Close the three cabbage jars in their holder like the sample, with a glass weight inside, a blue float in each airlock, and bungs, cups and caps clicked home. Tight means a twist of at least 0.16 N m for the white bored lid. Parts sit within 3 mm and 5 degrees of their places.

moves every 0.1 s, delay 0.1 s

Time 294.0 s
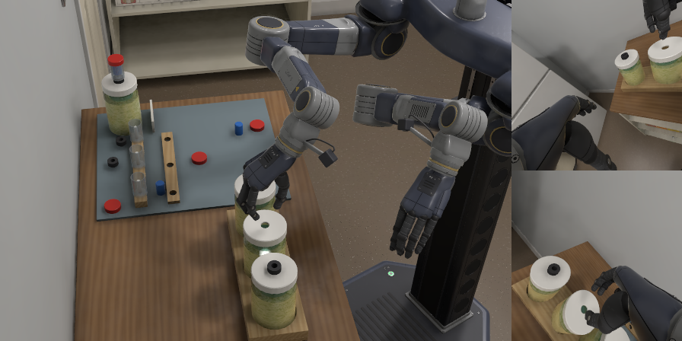C543 R507767514500600499410500457036t515521624i524573626m506572625r490540566l479539560e510723598 L579768499500600499561500579096t515512623i521394624m504394625r487393622l472396602e570751575

hold
hold
hold
hold
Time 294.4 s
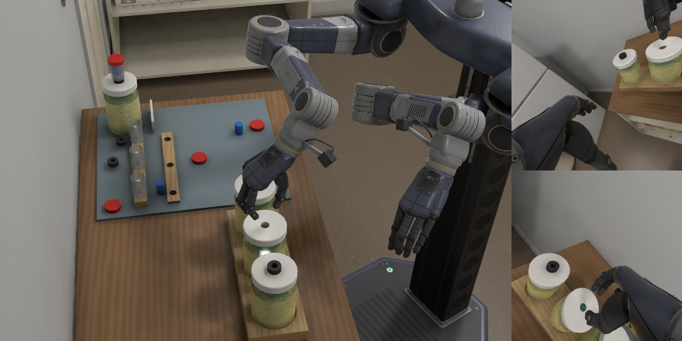C543 R508768513500600500410500457036t515521624i524573626m506572625r490540566l479539560e510723601 L579769498500600501561499579096t515512623i521394624m504394625r487393622l472396602e569751578

hold
hold
hold
hold
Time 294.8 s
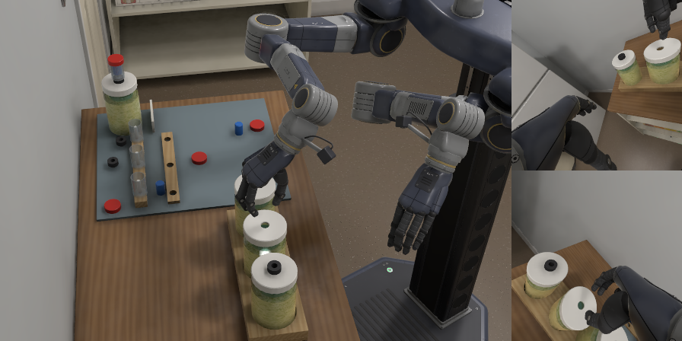C543 R507768515500600500410500457036t515521624i524573626m506572625r490540566l479539560e510723602 L579768500500600500561500579096t515512623i521394624m504394625r487393622l472396602e570751579

hold
R501498501t500499500m500501500
R497493506t500498500i500502499m500502500
R491489511
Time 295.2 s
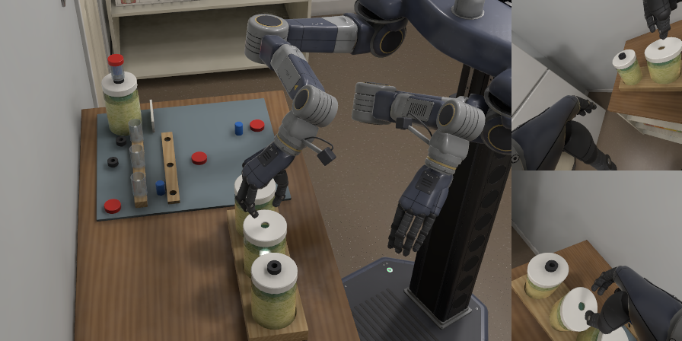C543 R507767514500600500410500457037t515521624i524573626m506573625r490540566l479539560e510723602 L579768499500600500561500579096t515512623i521394624m504394625r487393622l472396602e570751579

R482490518i500501500
R474494526
R467498532500501500500e490500535
R464502535e491502539
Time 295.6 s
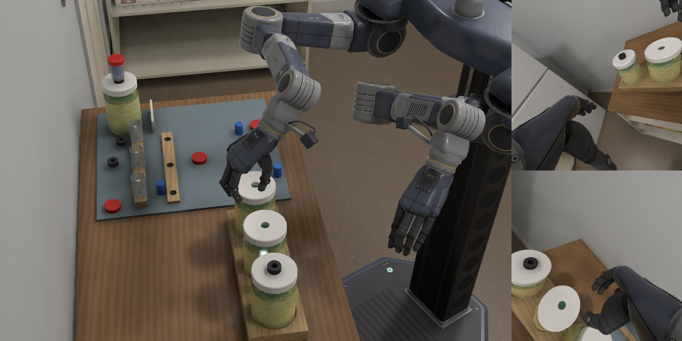C543 R498764523500600500410500457040t515520624i524574625m506574625r490540566l479539560e507723610 L579768499500600500561500579096t515512623i521394624m504394625r487393622l472396602e570751579

R463504536e493505538
R464506536e495507537
R463507536500501500500e497508537
R463508535
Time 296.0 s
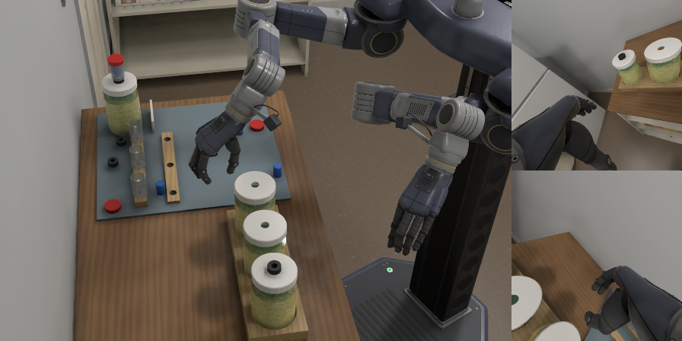C543 R481766539500600500409500458040t515520624i524574626m506574625r490540566l479539560e503724627 L579768500500600500561500579096t515512623i521394624m504394625r487393622l472396602e570751579

R464510535
R464511535
R464511535e503509527
R464511535500501500500
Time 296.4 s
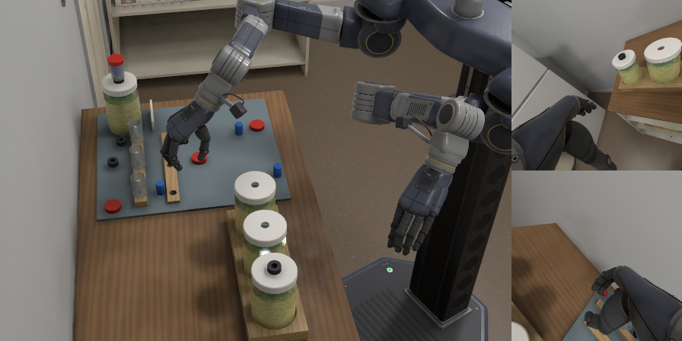C543 R464771555500600500409500459040t515520624i524574626m506574625r490540566l479539560e503730642 L579768500500600500561500579096t515512623i521394624m504394625r487393622l472396602e570751579

R465513534
R465514534500501501500e504512518
R465514534e504510515
R466515533e504512512
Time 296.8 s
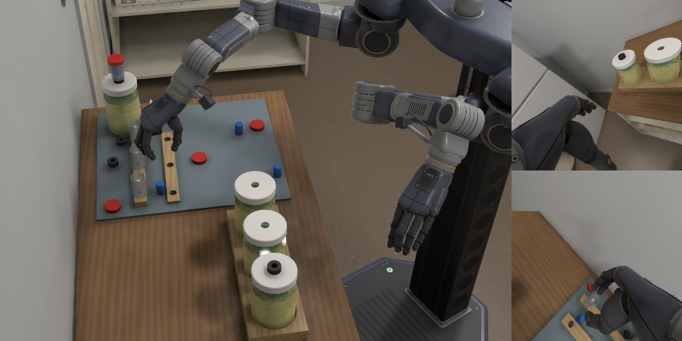C543 R447777570500600500408500460040t515520624i524574626m506574625r490540566l479539560e505734651 L579768500500600500561500579096t515512623i521394624m504394625r487393622l472396602e570751579

R466517533e503512509
R466517533500501500500
R466519533
R467519532
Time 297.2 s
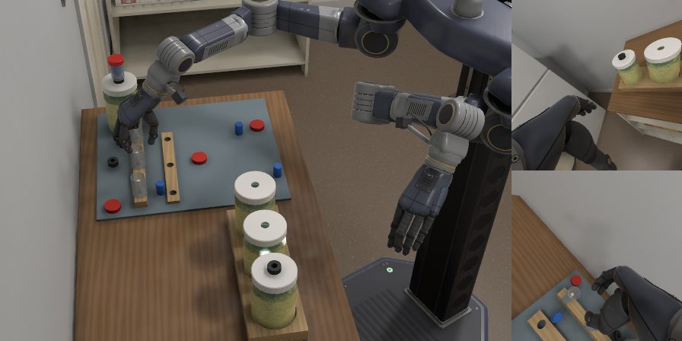C543 R432785585501600500408501461040t515520624i524574626m506574625r490540566l479539560e507739656 L579768500500600500561500579096t515512623i521394624m504394625r487393622l472396602e570752579

R468522532500501501500
R469524530e498512490
R471527527e497510485
R475529524
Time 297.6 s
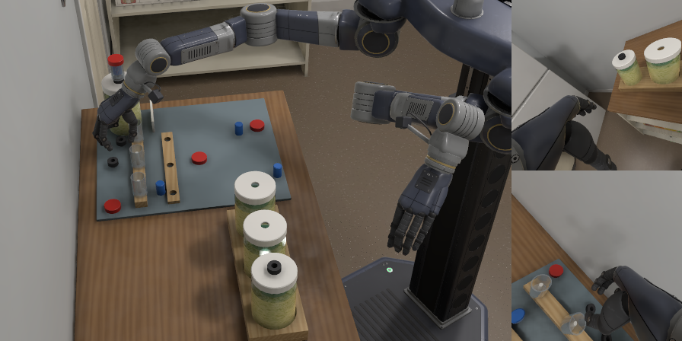C543 R417796599501600500408501461040t515520624i524574626m506574625r490540566l479539560e506746653 L579768500500600500561500579096t515512623i521394624m504394625r487393622l472396602e570751579

R484529516
R493526508
R498517503
R501509500
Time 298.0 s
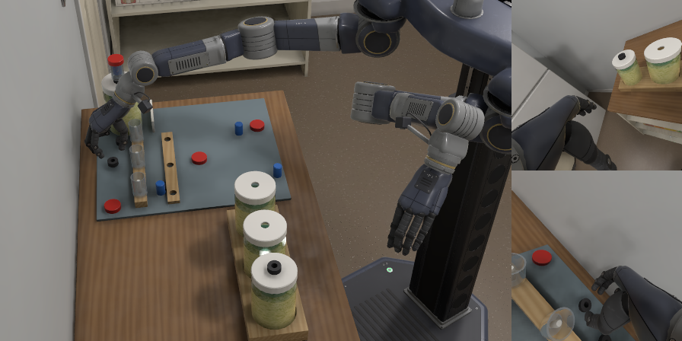C543 R410808605501600500408501461040t515520624i524574626m506574625r490540566l479539560e506751647 L579768500500600500561500579096t515512623i521394624m504394625r487393622l472396602e570751579

R502504499
hold
hold
hold
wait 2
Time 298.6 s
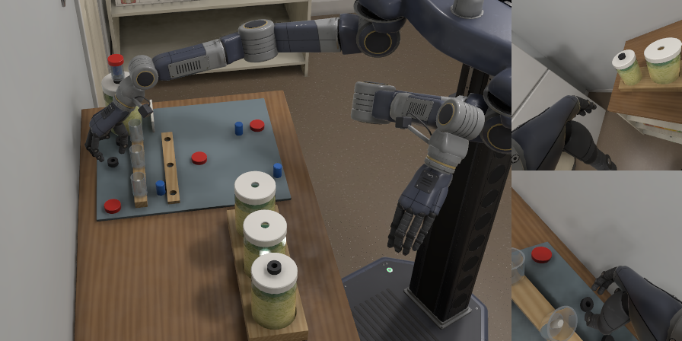C543 R410810605500600500408500461040t515520624i524574626m506574625r490540566l479539560e506753646 L579768500500600500561500579096t515512623i521394624m504394625r487393622l472396602e570751579

R503498499
hold
hold
hold
R502502500
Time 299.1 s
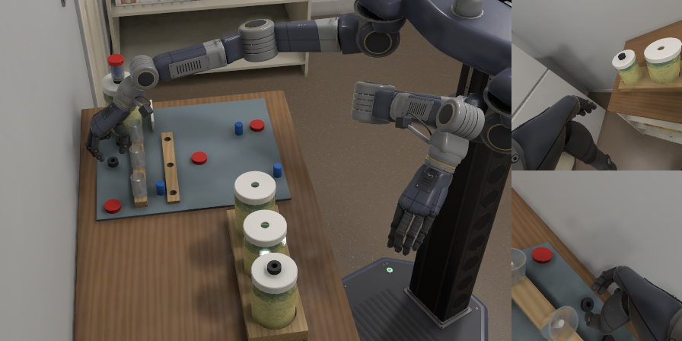C543 R410810605500600500408500461040t515520624i524574626m506574625r490540566l479539560e506753646 L579768500500600500561500579096t515512623i521394624m504394625r487393622l472396602e570751579

R502506500
R502509500
R502509500
R502507500
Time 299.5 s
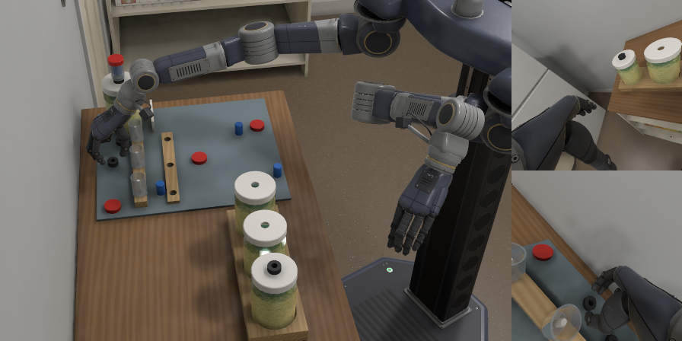C543 R410814605500600500408500461040t515520624i524574626m506574625r490540566l479539560e506754645 L579768500500600500561500579096t515512623i521394624m504394625r487393622l472396602e570751579

R502505500
hold
hold
R501499500
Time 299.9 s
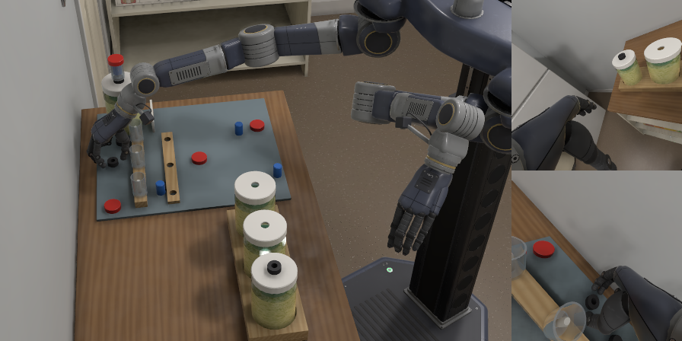C543 R410816605500600500408500461040t515520624i524574626m506574625r490540566l479539560e506755645 L579768500500600500561500579096t515512623i521394624m504394625r487393622l472396602e570751579

hold
hold
hold
R502499500t500505500i500495500m500495500
R502500500
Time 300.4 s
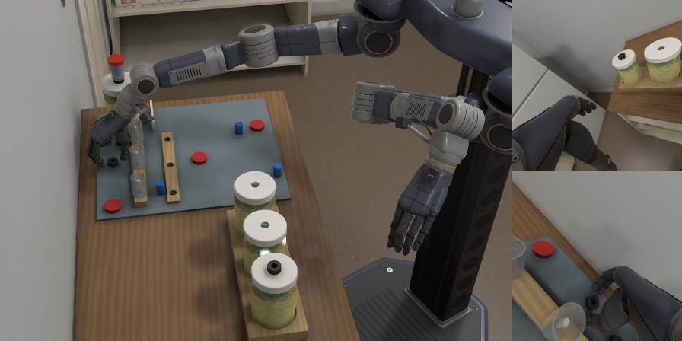C543 R410816606500600500408500461039t515520624i524574626m506574625r490540566l479539560e506755644 L579768500500600500561500579096t515512623i521394624m504394625r487393622l472396602e570751579

Ri500494500m500495500
Rt500503500i500494500m500495500
Rt500503500i500494500m500495500
Rt500503500i500494500m500495500
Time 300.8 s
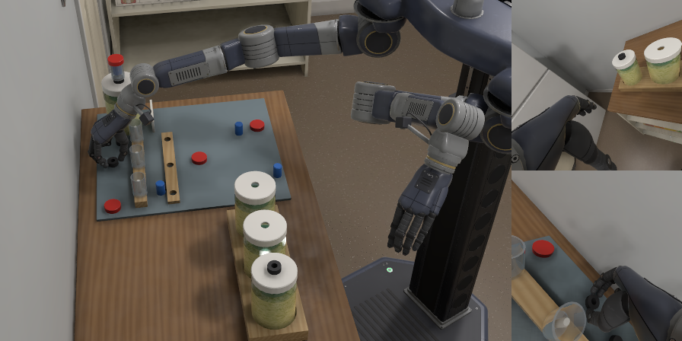C543 R410816606500600500408500461026t515525624i524566626m506567625r490540566l479539560e506756644 L579768500500600500561500579096t515512623i521394624m504394625r487393622l472396602e570751579

Rt500503500i500494500m500495500
Rt500499500i500499499m500495500
Rm500495500
Rt500506499i499495499m500499499
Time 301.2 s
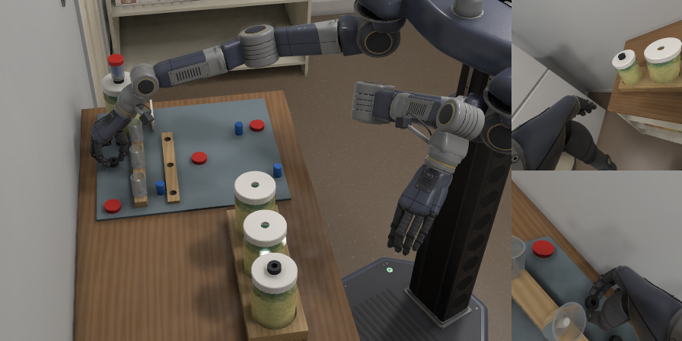C543 R410816606500600500408500461023t515524624i524562625m506561626r490540566l479539560e506756644 L579768500500600500561500579096t515512623i521394624m504394625r487393622l472396602e570751579

R502494500t501515497i499492499m500497498r500500498l500501498
R502487500t501514497r500500497l501500497
R503477499t501514497i498492498m500495498l501501497
R505469498t502514497i498490497r500500497l501501497
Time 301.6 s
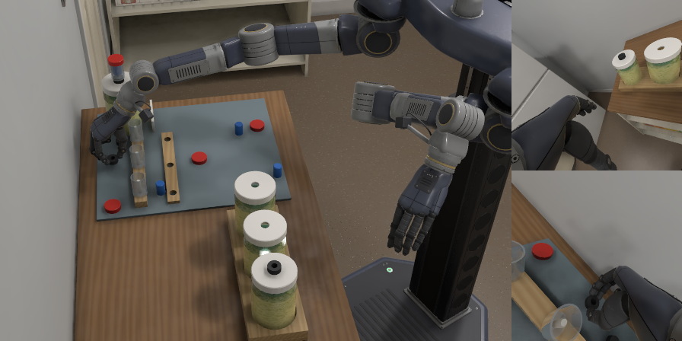C543 R410813606500600500408500461020t515527624i524562626m506561625r490540564l479539557e506755645 L579768500500600500561500579096t515512623i521394624m504394625r487393622l472396602e570751579

R511462492500497500500t502515496r500500497e499482512
R518458485500493500500m499494498r500500497l500500498
R525461478500490500500r500500497l500500498
R529465473500488500500t503517495i498489496m499494497l500500498
